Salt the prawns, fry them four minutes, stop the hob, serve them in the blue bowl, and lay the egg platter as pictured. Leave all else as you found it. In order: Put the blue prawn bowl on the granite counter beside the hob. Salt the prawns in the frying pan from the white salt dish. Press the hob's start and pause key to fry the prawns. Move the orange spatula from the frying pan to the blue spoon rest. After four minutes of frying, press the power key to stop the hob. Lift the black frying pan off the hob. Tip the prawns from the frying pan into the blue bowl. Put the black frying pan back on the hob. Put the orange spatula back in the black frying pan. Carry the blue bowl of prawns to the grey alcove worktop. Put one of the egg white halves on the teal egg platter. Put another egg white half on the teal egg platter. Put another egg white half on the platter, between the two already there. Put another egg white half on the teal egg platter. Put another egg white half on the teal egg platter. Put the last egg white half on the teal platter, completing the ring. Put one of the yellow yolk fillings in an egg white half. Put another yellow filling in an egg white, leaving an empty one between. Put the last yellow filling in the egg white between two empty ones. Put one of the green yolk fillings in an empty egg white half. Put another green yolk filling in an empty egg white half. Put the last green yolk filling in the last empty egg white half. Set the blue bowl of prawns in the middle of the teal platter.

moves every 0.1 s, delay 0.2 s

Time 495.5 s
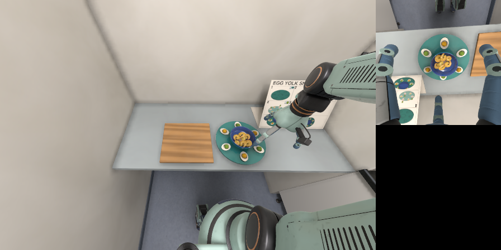C554 R584610314500600500418500557142t500414645i575543644m426543645e552506245 E500554

done
